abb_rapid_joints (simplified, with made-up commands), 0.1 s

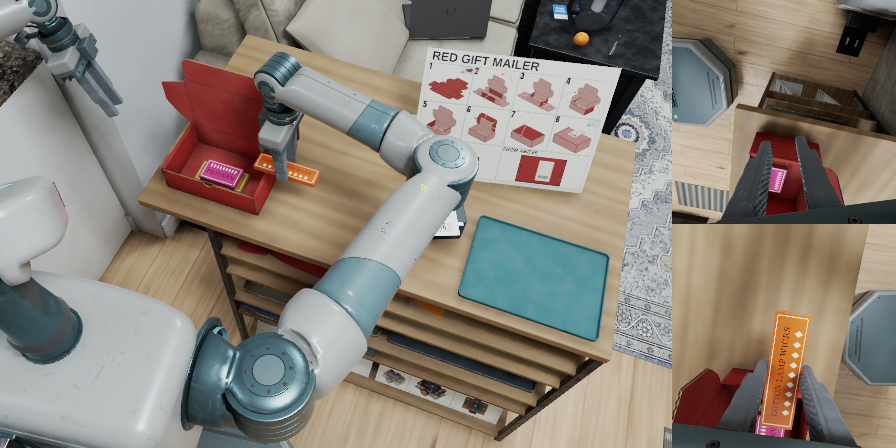R joints 86 28 -88 98 86 -91 -12, 614 -104 1003, -1 -1 -100, -99 14 1, 39. L joints 92 50 -94 83 110 -79 -46, 665 299 1041, -5 -34 -94, 97 20 -12, 29. Torso joints 777. Base. Camera -106 -340 2003, 51 9 -85, 21 -98 3
T_ROB_R: MoveAbsJ [85.8,27.5,-88.1,97.5,86.4,-90.8,-11.8], v10, fine, tool0;
T_ROB_R: g_MoveTo 38.6;
T_ROB_L: MoveAbsJ [92.0,49.7,-94.0,83.4,109.7,-78.9,-45.9], v10, fine, tool0;
T_ROB_L: g_MoveTo 28.8;
Set_torso [776.7];
Set_base [0.0,0.0,0.0];

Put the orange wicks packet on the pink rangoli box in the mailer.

T_ROB_R: MoveAbsJ [84.6,16.5,-88.7,88.8,84.6,-89.5,-9.6], v500, fine, tool0;
T_ROB_R: g_MoveTo 32.2;
Set_base [-0.2,0.0,0.0];
